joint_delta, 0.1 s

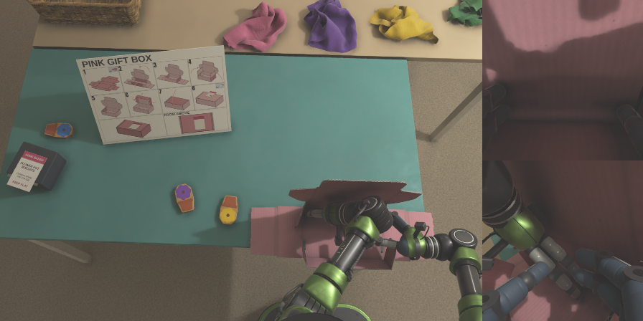R joints 13 -2 58 82 -106 -13, 427 -61 96, 53 82 -20, 77 -57 -30, 27, tips 0 -23 146, 12 22 147, -12 19 146. L joints -36 7 71 -37 -93 -51, 455 40 19, 18 -4 -98, 8 100 -2, 114, tips 0 67 145, 12 -67 146, -12 -63 146. Torso joints 774. Base. Camera 131 296 1309, 36 2 -93, 4 -100 0

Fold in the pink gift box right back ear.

R499511471504496492505t500500500i500500500m500509502 L478451595476466513475t500486500i500514500m500512500 T499 B500500500
